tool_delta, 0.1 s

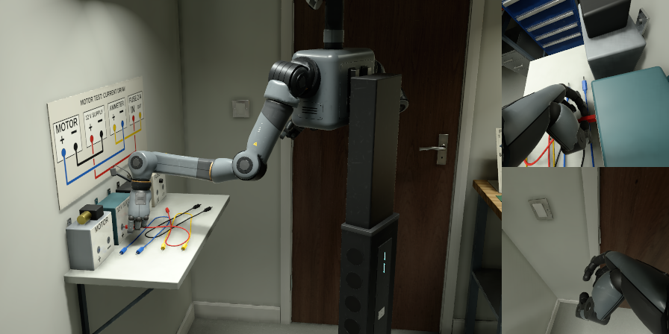R 129 499 2262, -64 76 9, 30 14 95, 11, tips 18 27 108, 26 65 109, 6 44 75, -13 40 67. L -395 645 1600, -24 89 39, -19 -43 88, 0, tips 18 -36 107, 25 -59 109, 6 -45 64, -14 -43 56. Base. Camera 1611, 0 27 96, 100 1 0

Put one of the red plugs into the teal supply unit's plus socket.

R500500500500500500501t500500500i500500500m500500500r500500501 L502500500500500500501t501495498i500506497m500500500r500500500
